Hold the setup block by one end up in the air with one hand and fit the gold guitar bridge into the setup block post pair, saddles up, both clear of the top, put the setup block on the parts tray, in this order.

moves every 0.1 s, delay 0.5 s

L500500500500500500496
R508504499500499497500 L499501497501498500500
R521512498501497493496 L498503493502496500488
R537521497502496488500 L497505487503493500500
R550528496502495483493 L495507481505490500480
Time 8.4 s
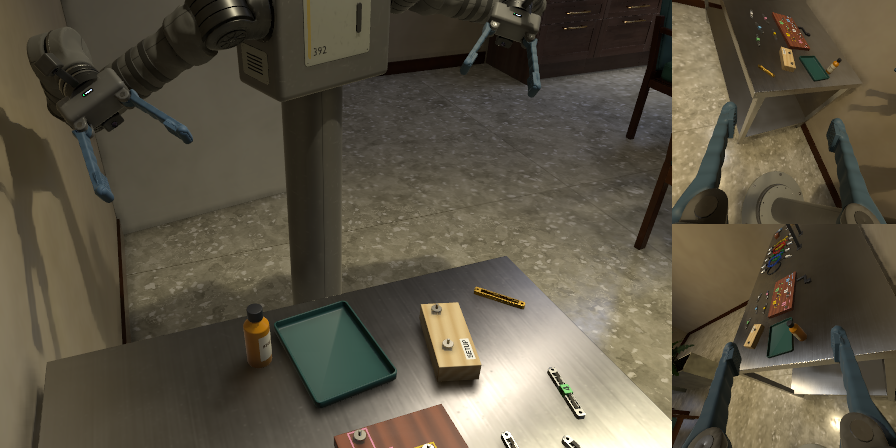C534 R428596430564540434424543452124e361617537 L573595517472553420405473516124e616592643

R559531496503495482500 L494508477506487499500
R564531495504497482496 L493509474507485499491
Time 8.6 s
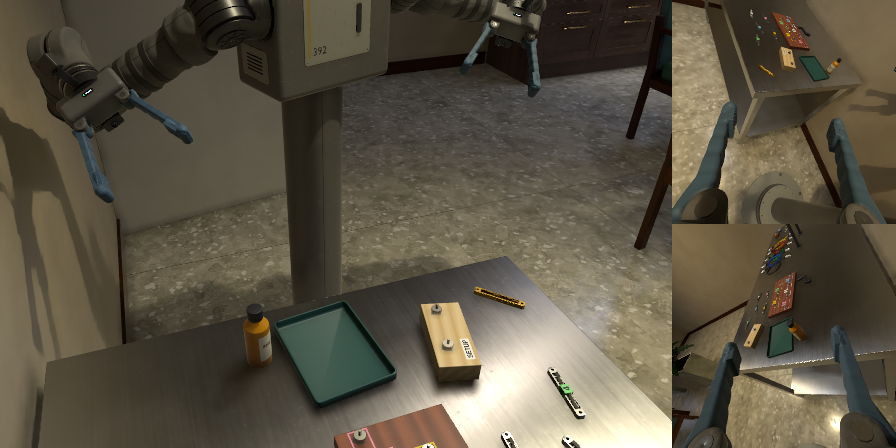C534 R428596430564540434424543452124e361617537 L573595517472553420405473516124e616592642

R567530495506498485500 L493510473507485499500
R568528494508500489495 L494510473507484499492
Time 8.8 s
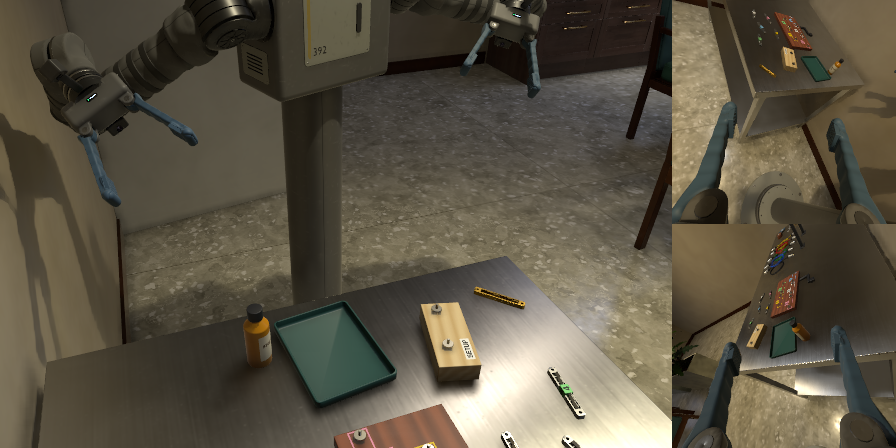C534 R433599429567537436427548451120e363620536 L573596515474554420405473512112e617593639

R569526493511500494500 L494511473507484499500
R570523491514499499496 L493511474507484498492
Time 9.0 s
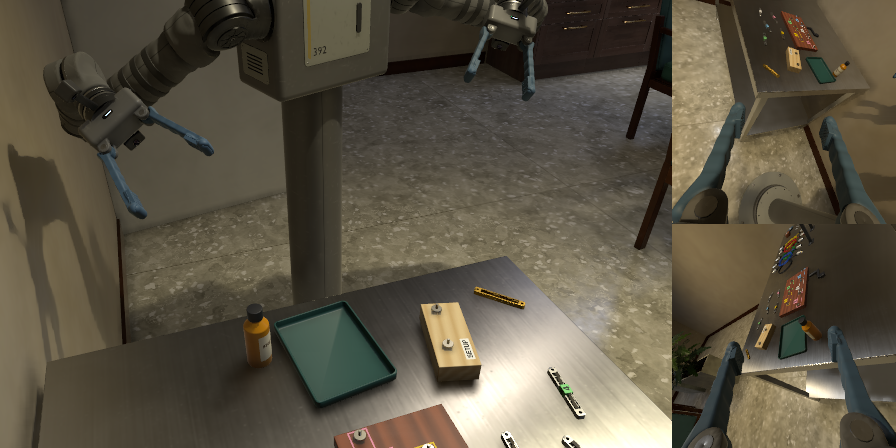C534 R442603429572530438434555449117e367627536 L572597512479557421404472505104e618596632

R570522489516497504500 L493512474507485498500
R570521487518494508495 L492513474506485499492
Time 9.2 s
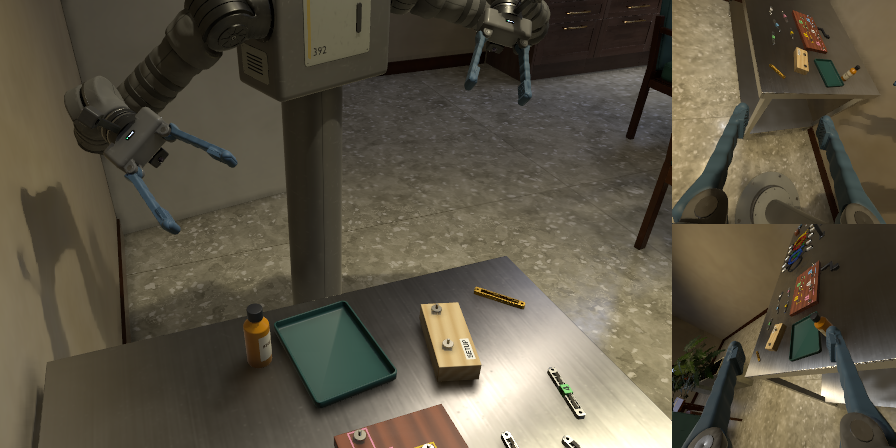C534 R449607428575526440438561450113e370629535 L571598509484559421404473499095e619597627

R569521486518492510500 L493513475506484499500
R567521485519490512496 L492513475506484499491
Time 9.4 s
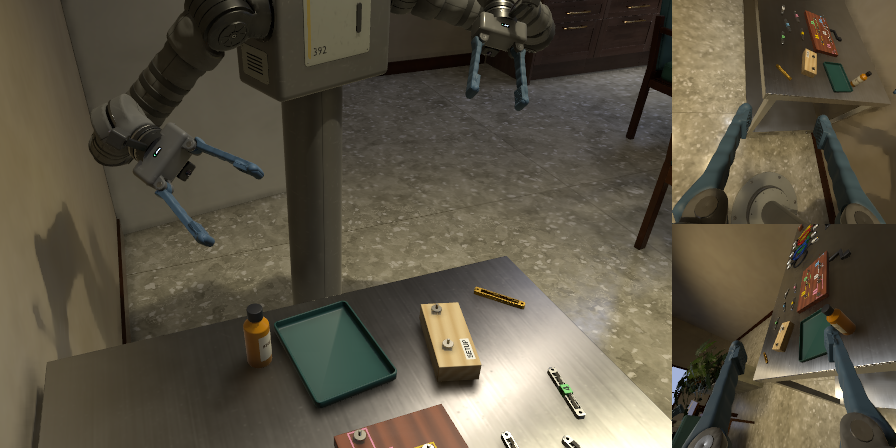C534 R460612427577524441442566452108e375634532 L570600505491563423404473490087e620598617

R566522484518489514500e532468409 L493513475507484498500
R565522484517489516495e543467414 L493514476507485498492
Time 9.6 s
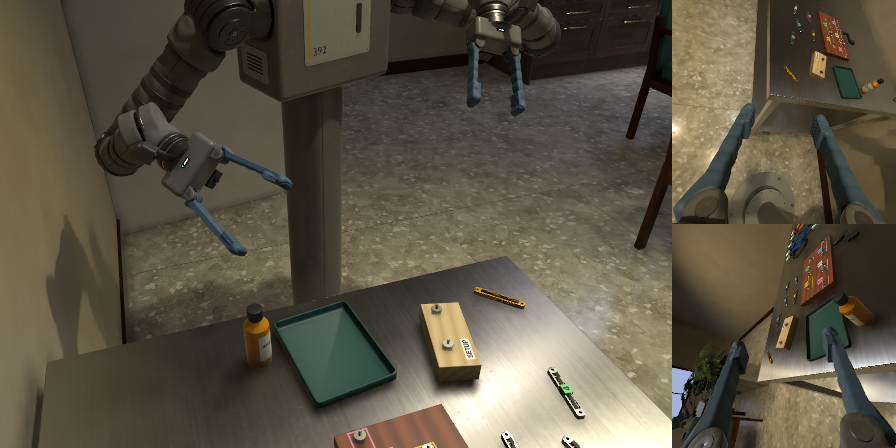C534 R471615426578528443443570457104e378637526 L569602500498566425405475480079e620597607

R565522484515489517500 L493515476507485499500
R565521485512491519495 L493516477507485499492
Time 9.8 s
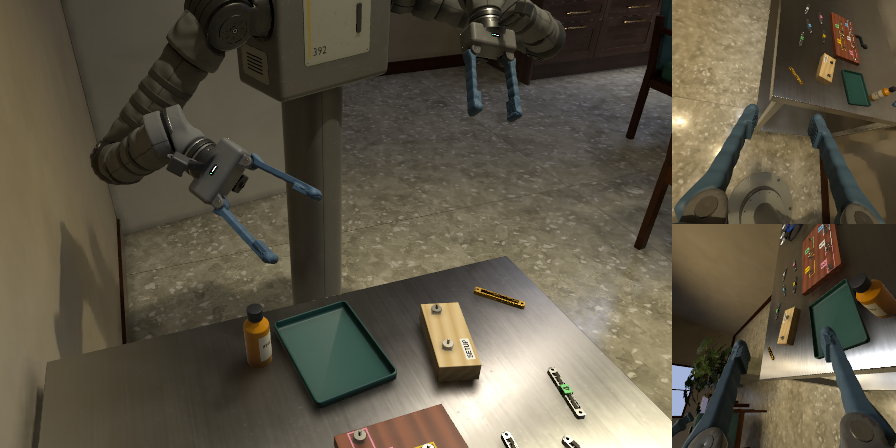C534 R483619424578536449442572462099e381636514 L568604496504568427407476472071e619597598

R562520487509494521500 L493517477507485499500
R558517490505498523500 L493517477507485499493e479487457
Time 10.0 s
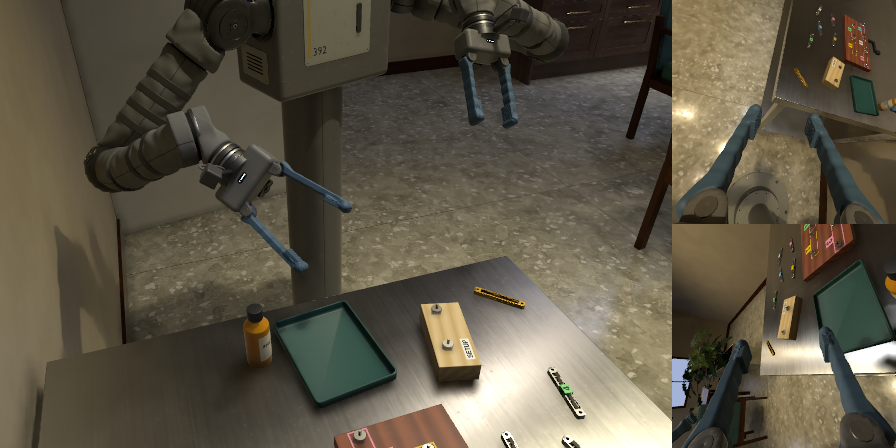C534 R496623421578548460439572466095e386630492 L566607491513571431411478461062e617594585

R550514494500502524500 L494518478507484499500e478488459
R541510497496506524497e559462461 L494519479507484499500
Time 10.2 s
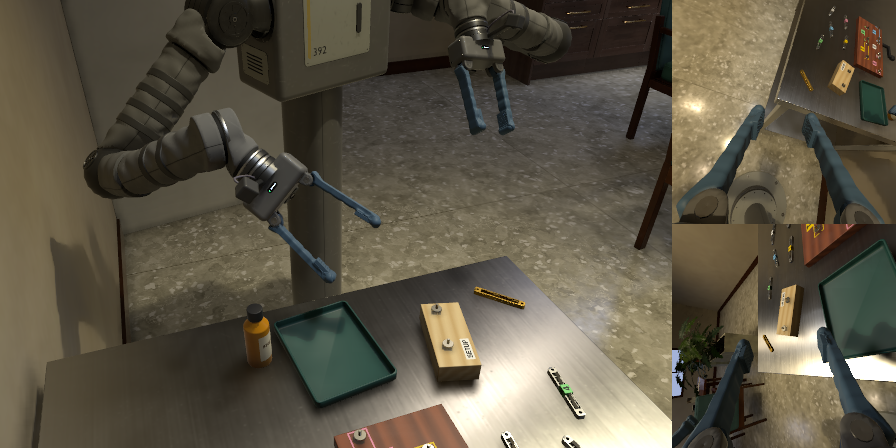C534 R504626419577555467436570468090e390627485 L565609488518573434413480455054e616593580

R531507500493509523500e549455466 L494520479506484499500
R522504501491511522500e542451470 L494522480506485499500
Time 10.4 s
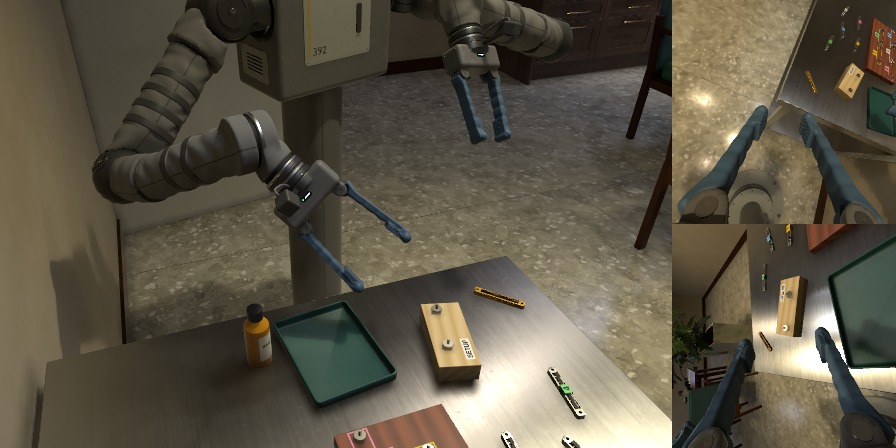C534 R517630416571567477430564470085e405621469 L564612484524576440418483445046e612589569

R514504502490512521500e539451475 L495524481506485499500
R510504503489512521500e539449478 L496526483507485500500
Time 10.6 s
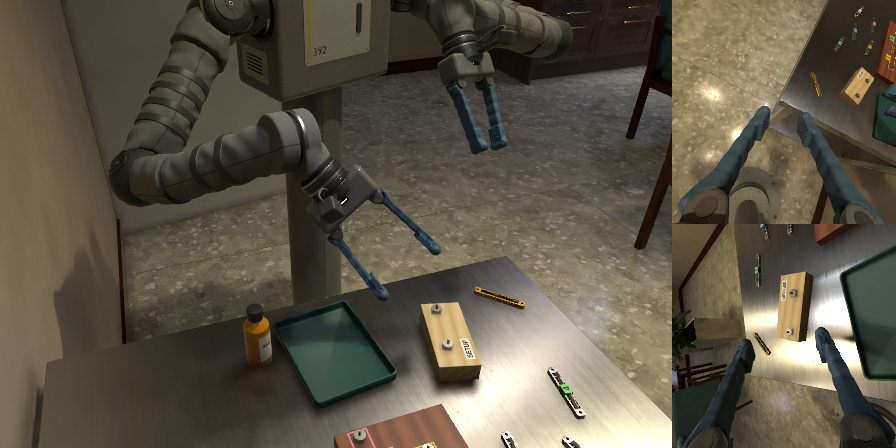C534 R526633415562576478422555471085e416616461 L563615480530578445423486438039e609587562

R506505503489513520500e540444481 L498527487507485500500
R503507503489513520500e543441485 L500528491506486500500
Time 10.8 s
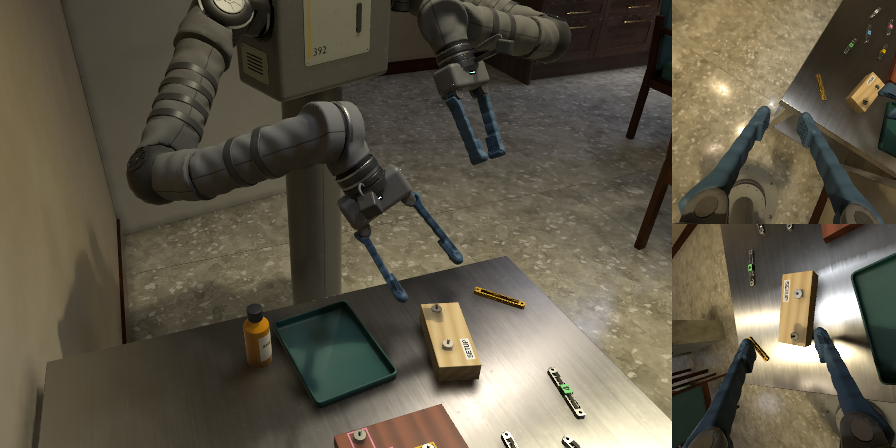C534 R531634415553581475416547472082e421614458 L562617478534580450427488432039e607586559

R500509501491512518500e541449490 L501526495505489499500
R497513500493511515500e536463496 L501522498504491499500
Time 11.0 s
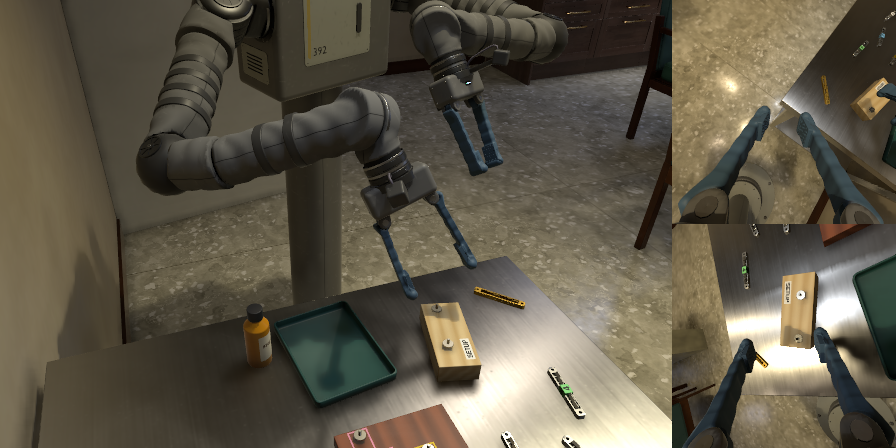C534 R535635416539586467408532476082e431603451 L561622474539582457435492425039e601584551

R497512499496508510500e526478499 L501515499
L500508500501497500500
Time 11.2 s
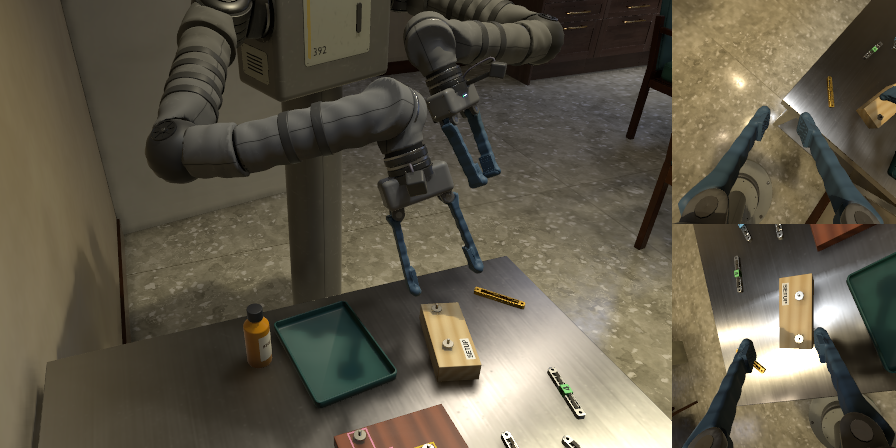C534 R536636416527587459404520480082e437594448 L561626471542583464442495419039e597583547

R499504500499502503500
hold
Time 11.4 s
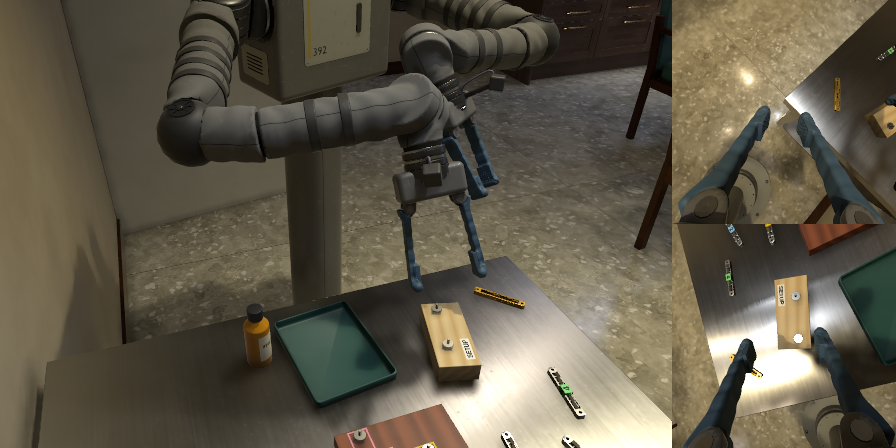C534 R537637417515587453401510486082e444586446 L561630470545584470448498415039e594583544

hold
hold
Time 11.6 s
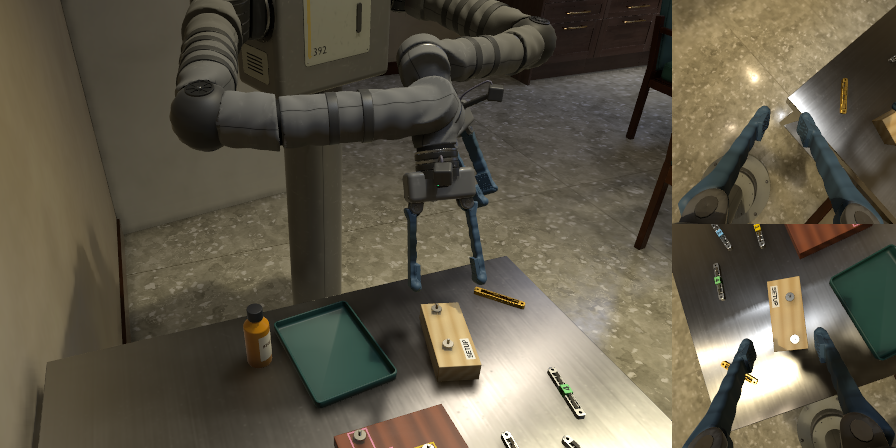C534 R536639417508586450401504490082e446583446 L561633470547584473450499413039e593584543

R500502499500500500496
R499510498e498501500
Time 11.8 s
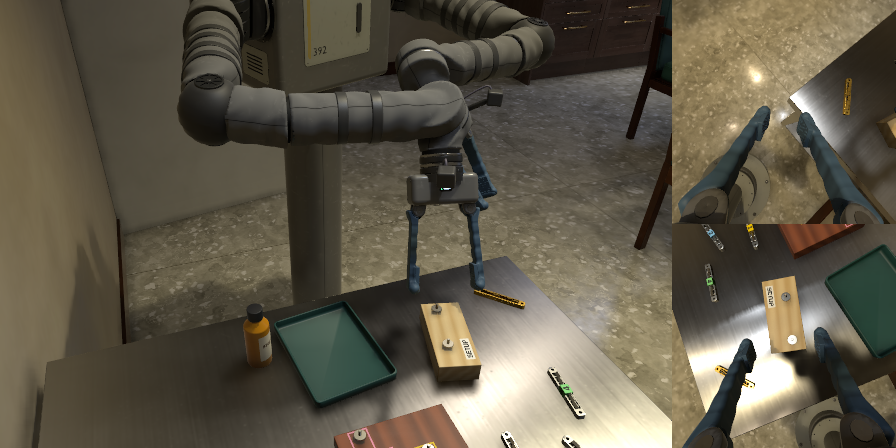C534 R536640416504586449400500493082e450580446 L561634470547584474452500412039e593584542

R498519496500499500494e498501500
R497524495e498499500
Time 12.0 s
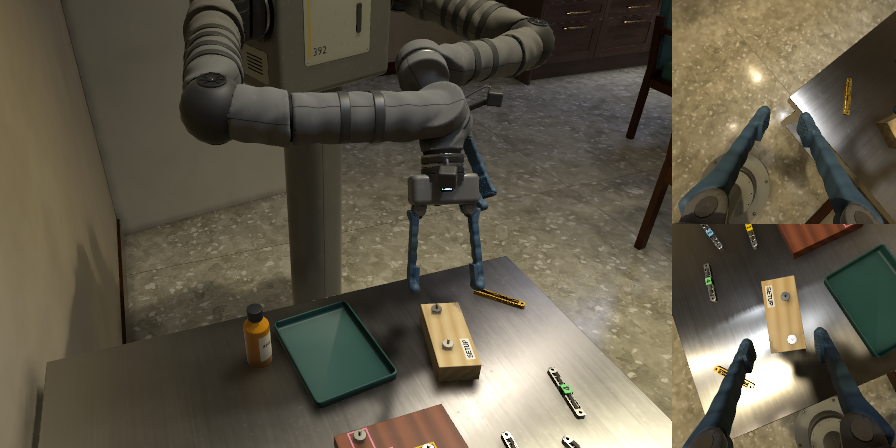C534 R536640417503586449400500493082e450580446 L561634470547584474452500412039e593584542

R498524495e499498500
R498521496e500498500
R499518496e501499500
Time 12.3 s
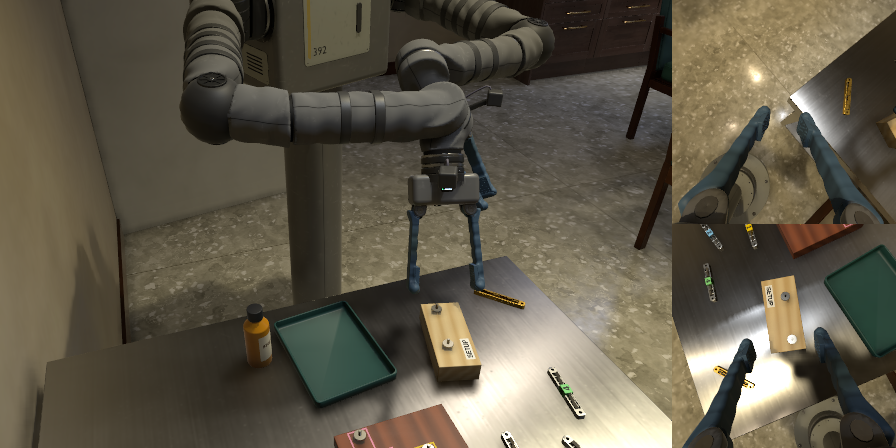C534 R536640416503586449400500493082e451580446 L561634470547584474452500412039e593584543

R500515496e501499500
R500513496e502499500
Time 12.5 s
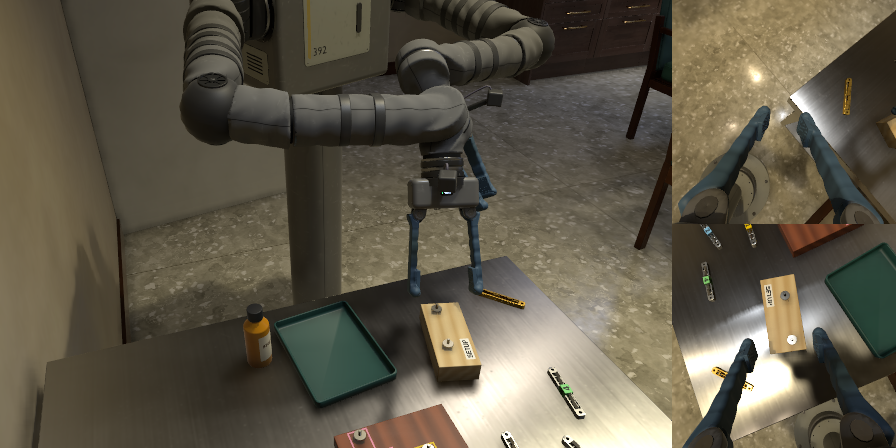C534 R536643416503586449400500493076e450580446 L561634470547584474452500412039e593584543

R500509498
R500505499
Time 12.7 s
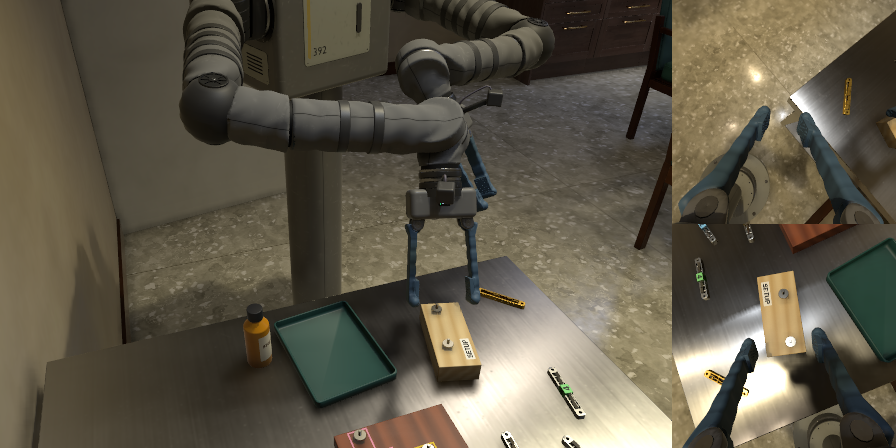C534 R535647415503586449400500493076e450580446 L561634470547584474452500412039e593584543

hold
hold
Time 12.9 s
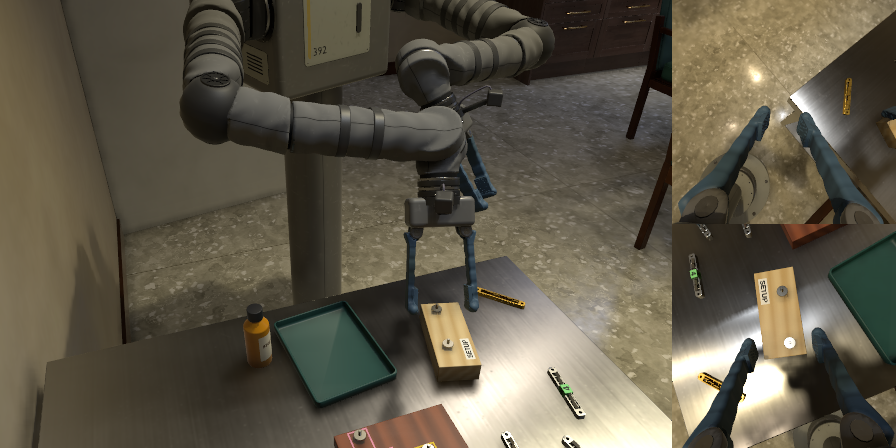C534 R535650415503586449400500493076e451580446 L561634470547584474452500412039e593584543

hold
R500500500500500500460
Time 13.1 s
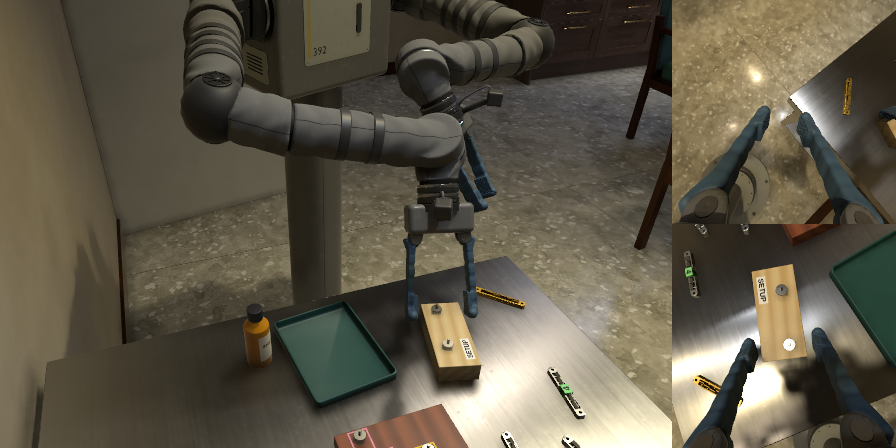C534 R535652414503586449400500493076e451579446 L561634470547584474452500412039e593584543

R500500500500500500460
R500500500500500500460
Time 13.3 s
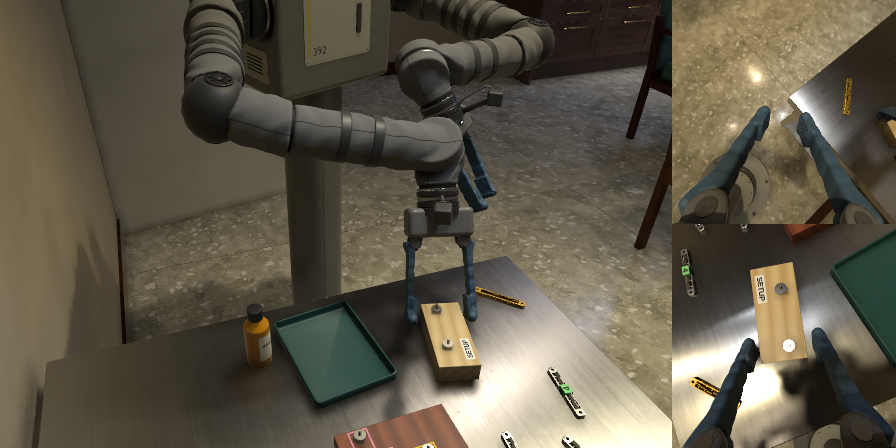C534 R535653414504586449400500493076e451579446 L561634470547584474452500412039e593584543

hold
R500500500500500500460
R500500500500500500490
R500500500500500500490
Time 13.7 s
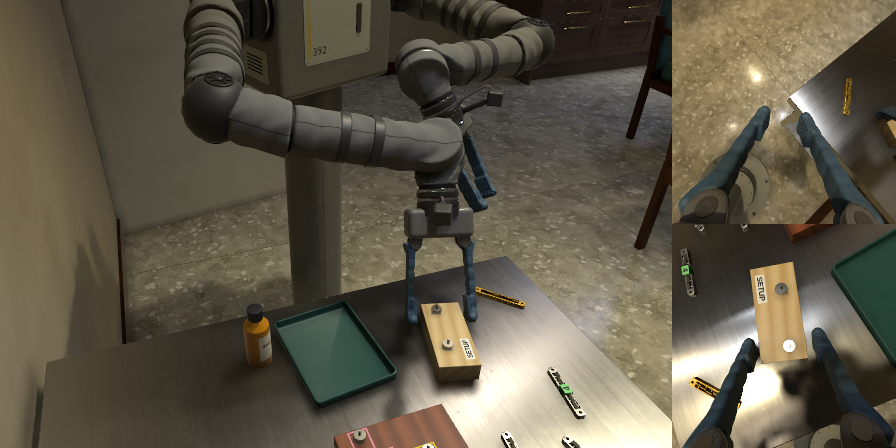C534 R535653414504586449400500492076e451579446 L561634470547584474452500412039e593584543

R500500500500500500490
hold
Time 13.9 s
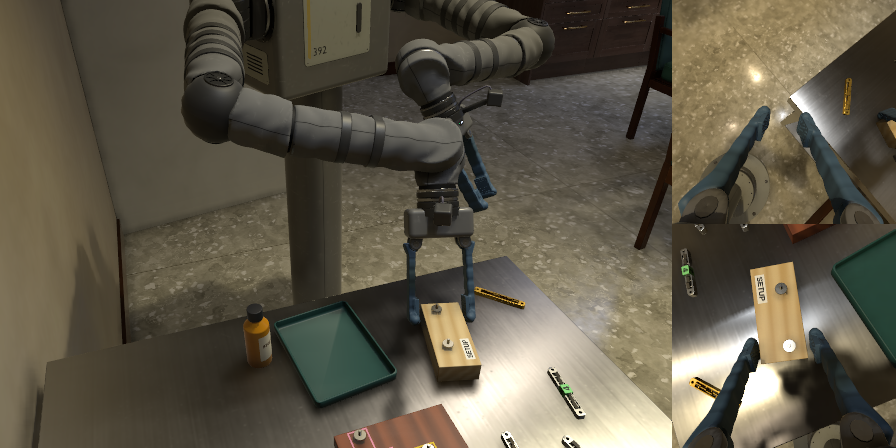C534 R535653414504586449400500492059e451579446 L561634470547584474452500412039e593584543

hold
hold
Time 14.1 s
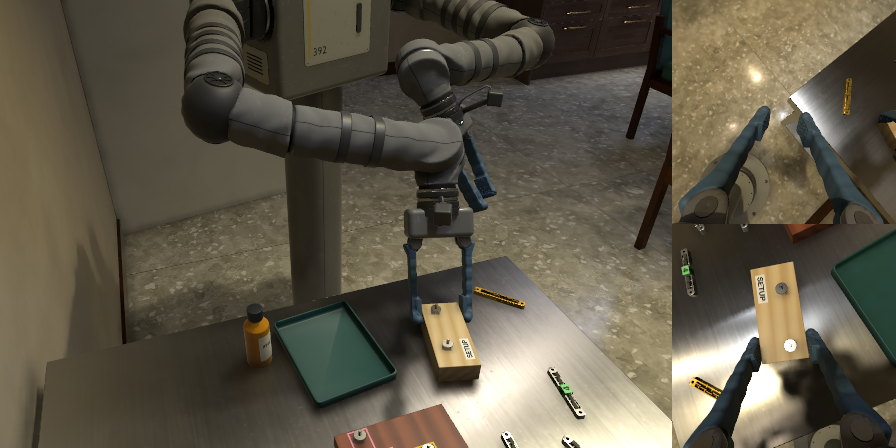C534 R535653414504586449400500492058e451580446 L561634470547584474452500412039e593584543

hold
R499489500500498500500e497488498
R498479499500495500500e492477497 L500501499
R497474498500488500500e485469496 L500503495
R497477498500482500500e477472496 L499506490
R497482499500477500500e471481497 L498508481
R496485499500475500500e467489498 L497509475
R496487499500474500500e466494499 L497508468
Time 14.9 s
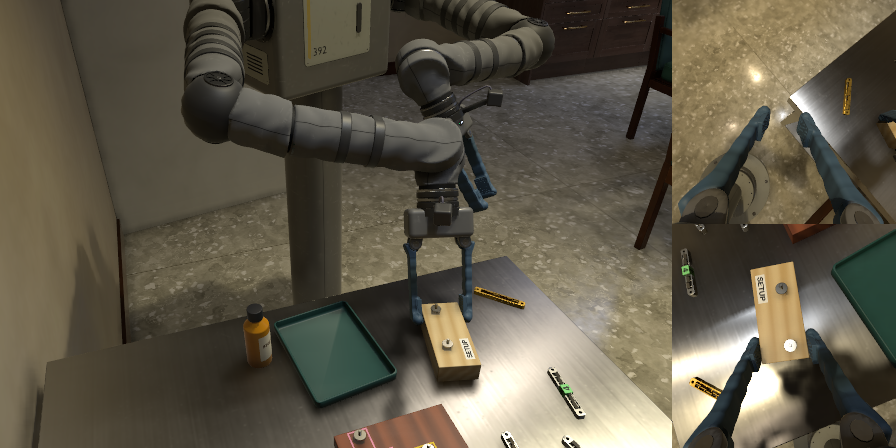C534 R535652414504586449400500491058e450577445 L561634470547584474452500412039e593584543

R496488498500474500500e466496500 L497506465
R495489498500474499500e466497501 L498503462
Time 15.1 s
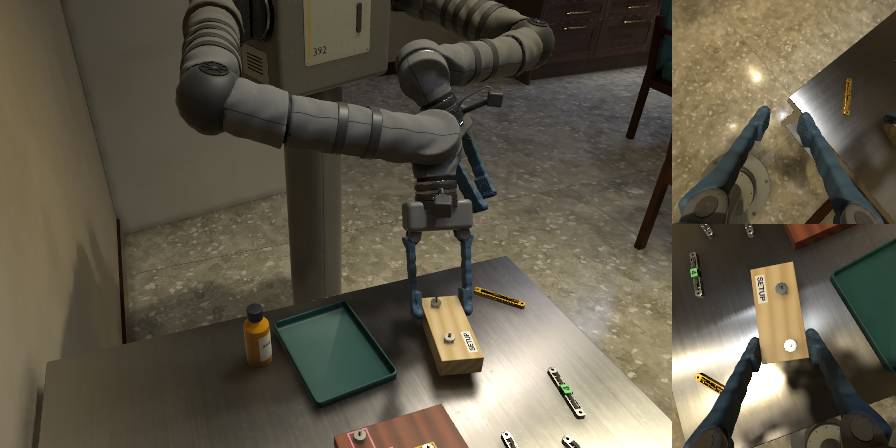C534 R535649413506586449401500488058e449574445 L561634470547584474452500412039e592585542

R495489498500474499500 L498502461
R494489498500474499500 L498501461
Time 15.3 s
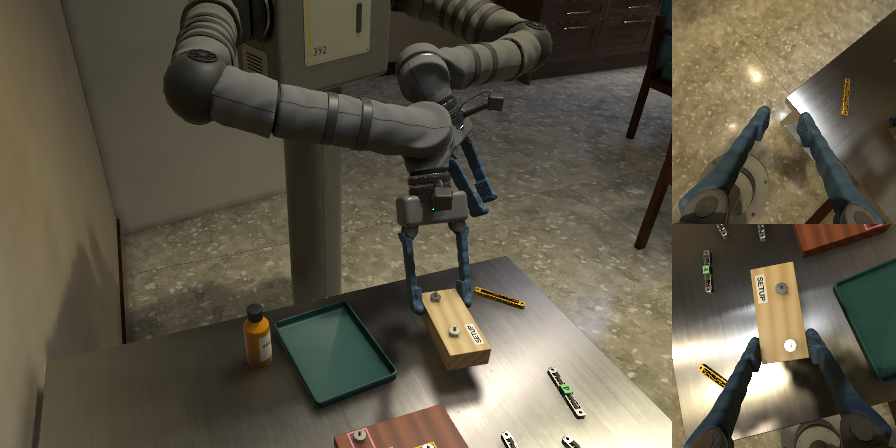C534 R534645413514586451404500473058e443570444 L561636466547585474452500412039e589587540

R493489498500474499500 L498500461
R493489498500474500500 L499501461
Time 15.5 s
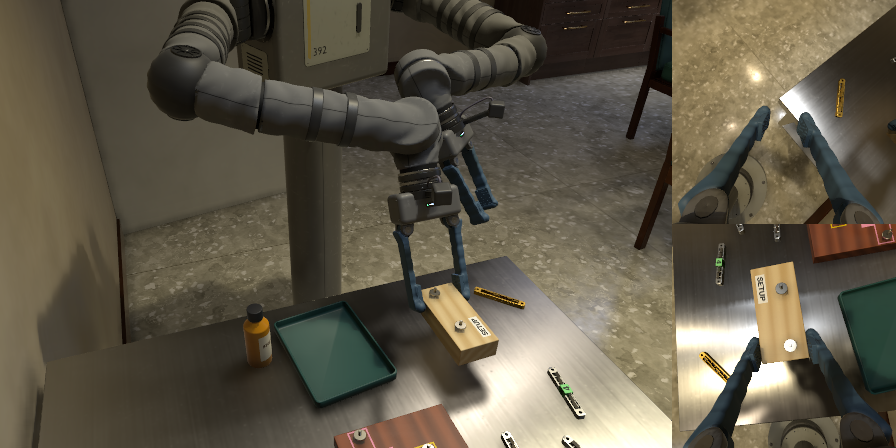C534 R534644413519586452407499463058e440569444 L561637463547585475452500412039e588588539

R492490498500473500500 L500503461
R492491497500473499500 L501507462
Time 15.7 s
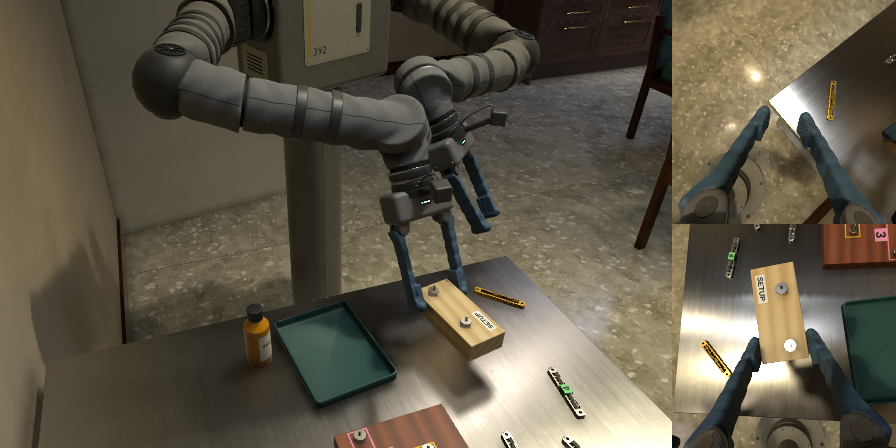C534 R533642413527586457415500447058e432569444 L560638455547585475452500412039e581589535

R491491497500473499500 L502511464
R490492496500474499500 L503516470
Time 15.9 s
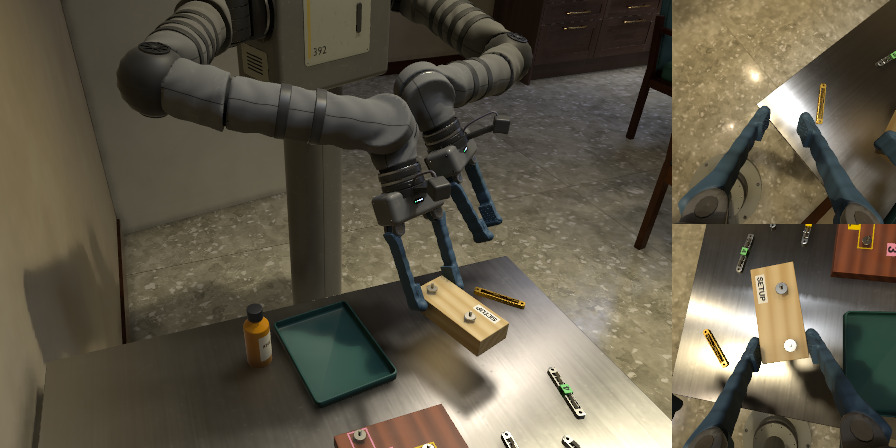C534 R532640412533586461424500435058e427568445 L560638449547585475452501412039e576589532

R490492497499475499500 L504519477
R490493497499478499500 L504518486
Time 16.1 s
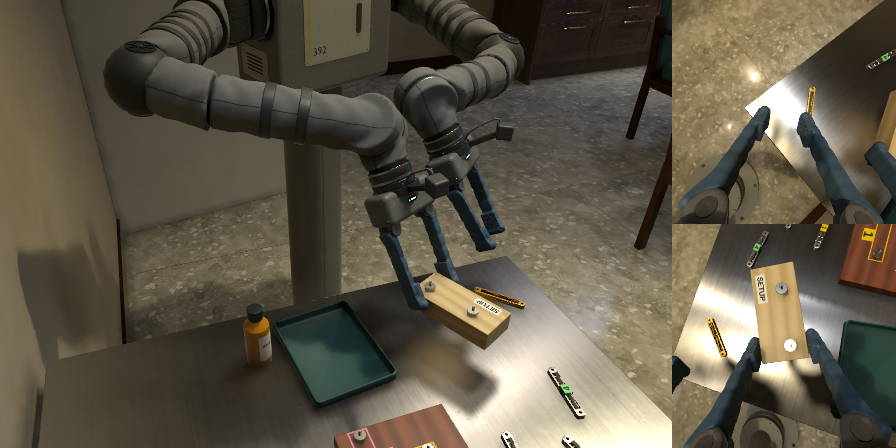C534 R531638412538586467434500425058e423568445 L560638443547585475452501412039e571588530

R490494497500483499500 L503515492
R492495497500489500500 L502510496
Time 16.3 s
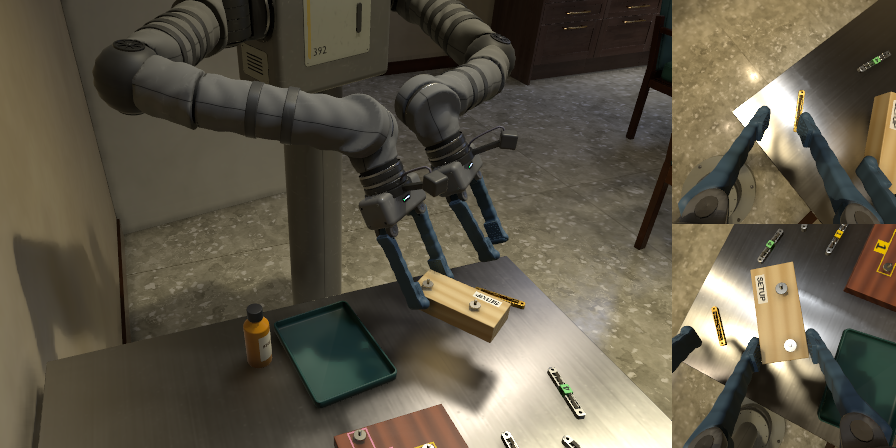C534 R529637412543586473446500416058e420568446 L560639437547585475452501412039e566588527

hold
hold
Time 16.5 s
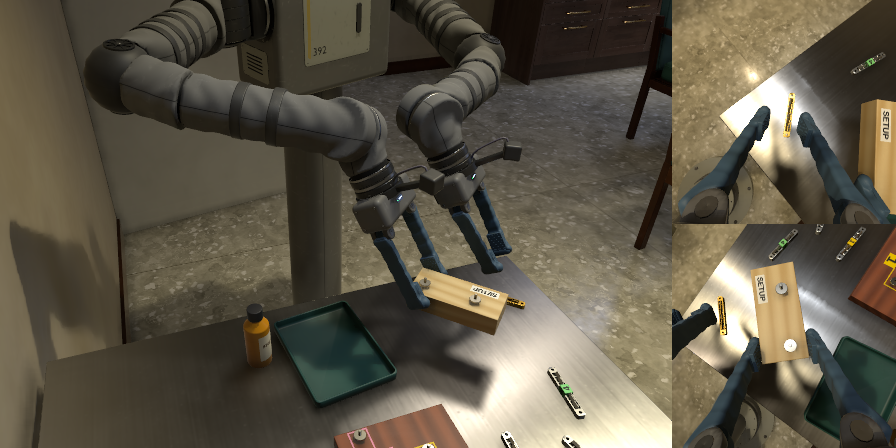C534 R528636411546586478456500410058e418568446 L560641433547585475452501412039e563587526

hold
hold
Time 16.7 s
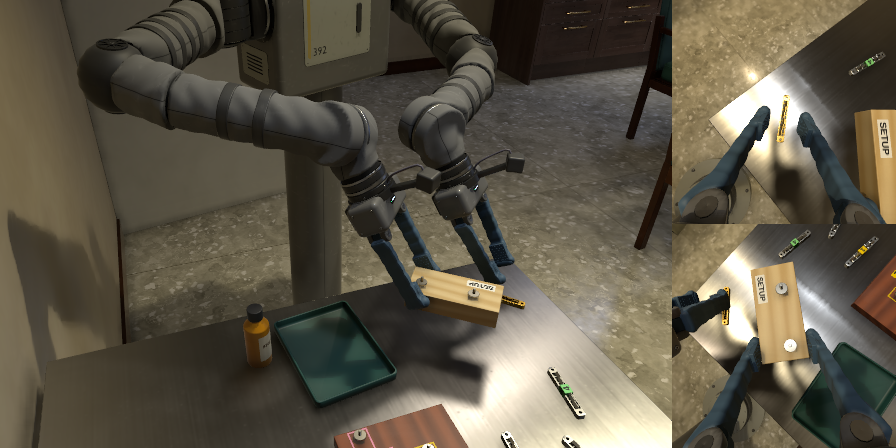C534 R526635411549586485470500405058e415568447 L561645430547585475452500412039e559588525

hold
L502508500500500500491
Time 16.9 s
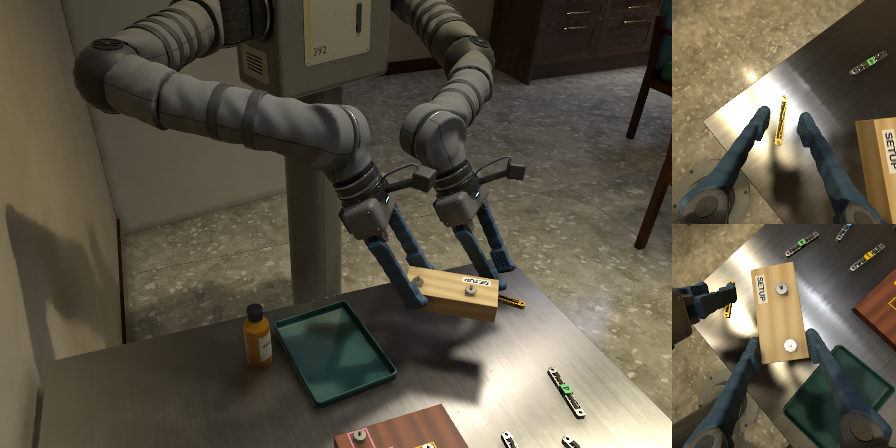C534 R525634410550586488476500403058e415568447 L561646429547585474452500412039e559589525

L503515501500500500489
L503519501
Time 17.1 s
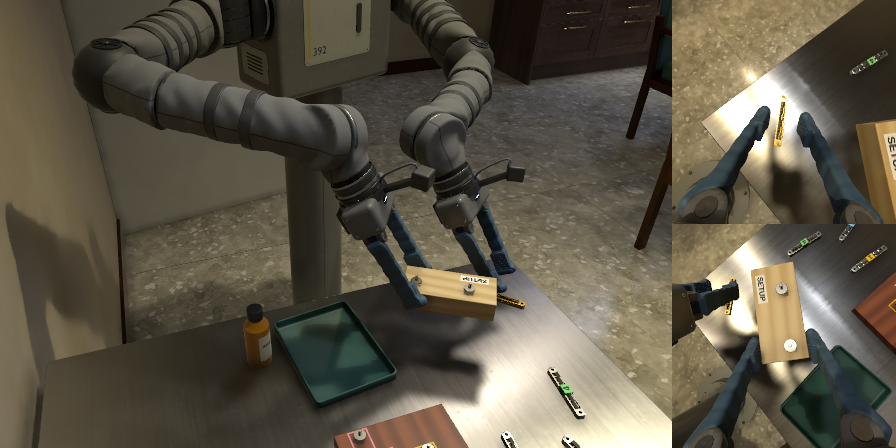C534 R525634410550586488477500403058e415568447 L561647429547584474452500412039e559589525

L503517500
R500500501500500499500 L503515500
L503513499
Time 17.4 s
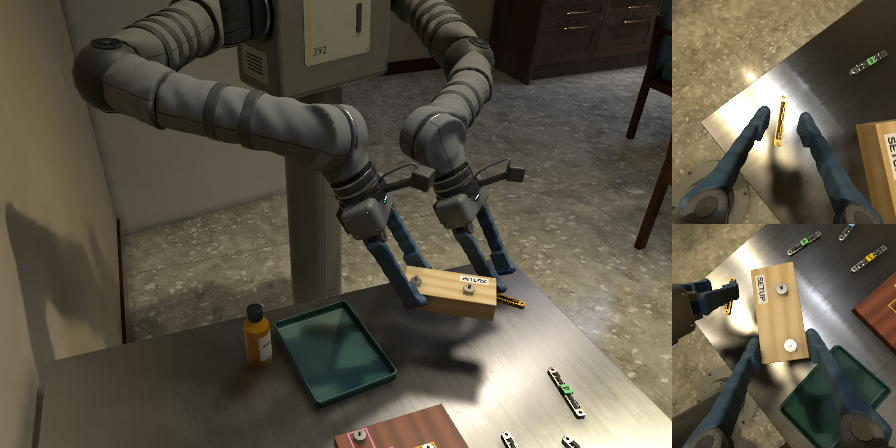C534 R525634410550586488477500403058e415568447 L561647429547584474452500412039e559589525

R500500500
hold
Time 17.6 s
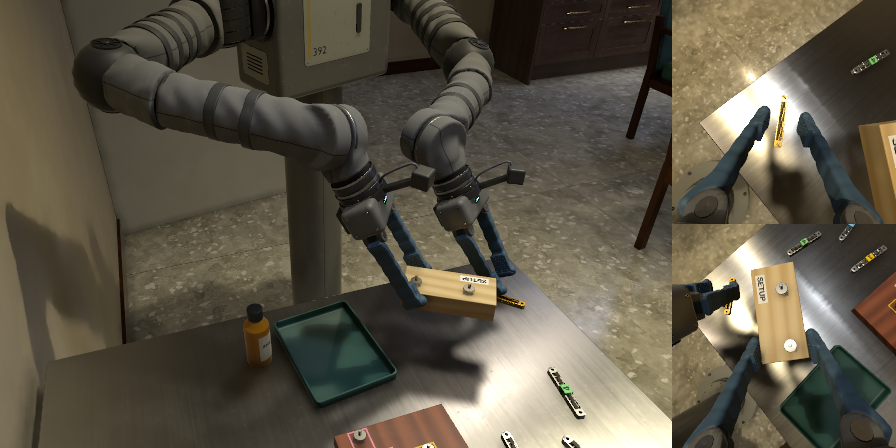C534 R525634410549586488477500403058e415568447 L562649429547585474452500412039e559590525

hold
L500501500
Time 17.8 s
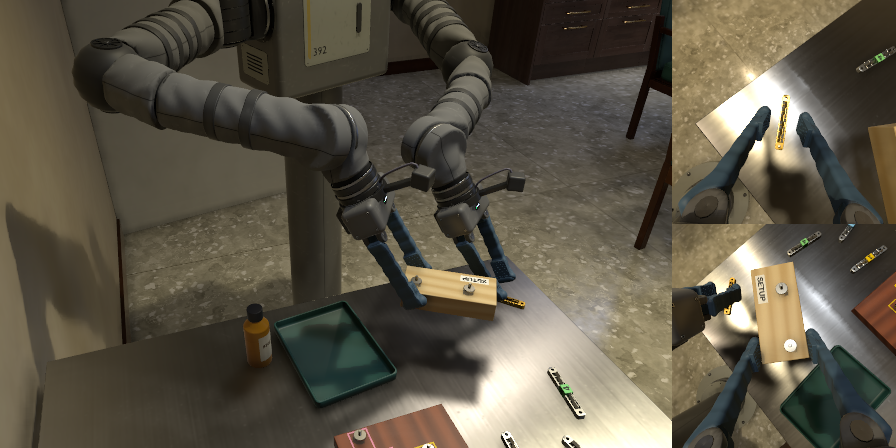C534 R525634410549586488477500403058e415568447 L562651429547584474452500412030e558591525

L500501500500500500472
hold
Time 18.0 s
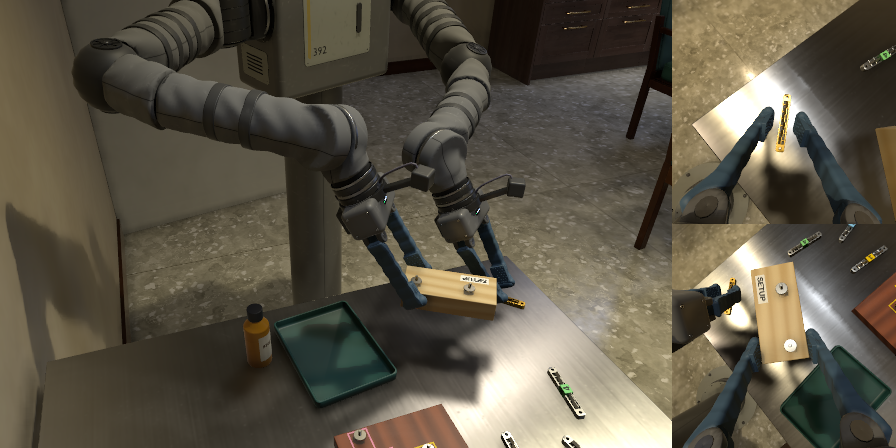C534 R525634410550586488477500403058e415568447 L563654429547585474452500412028e558592525

hold
hold
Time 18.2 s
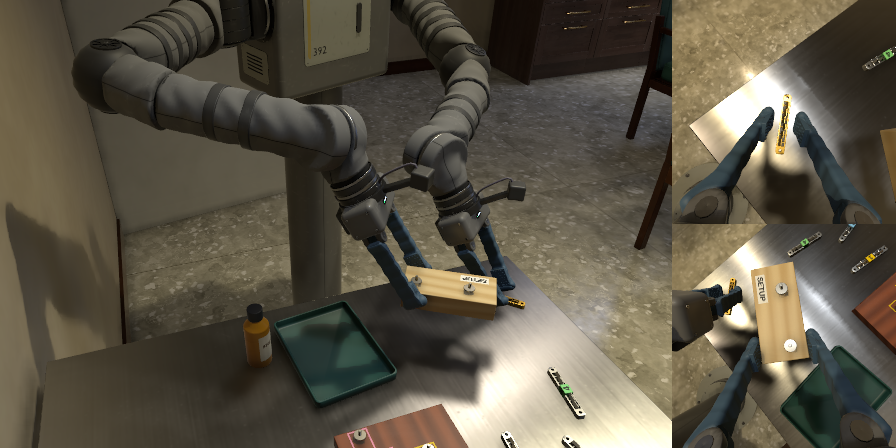C534 R525634410550586488477500403058e415568447 L563655429547584474452500412028e558592525

hold
hold
hold
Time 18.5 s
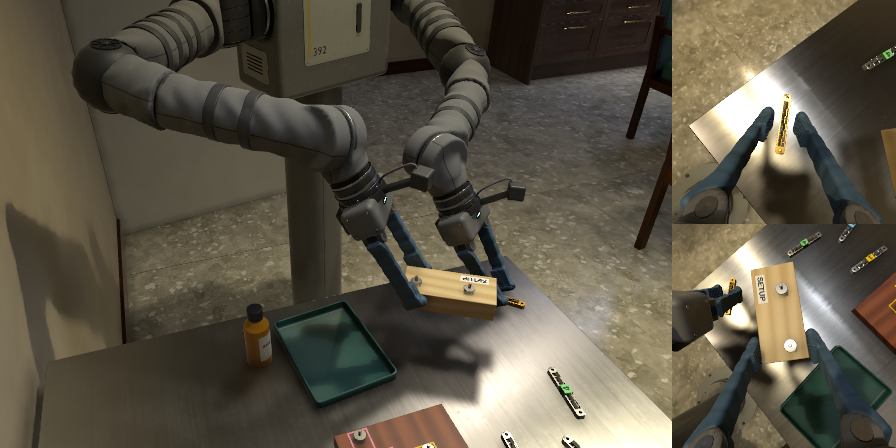C534 R525634410550586488477500403058e415568447 L563655429547584474452500412028e558592525

hold
L500486501500501500500
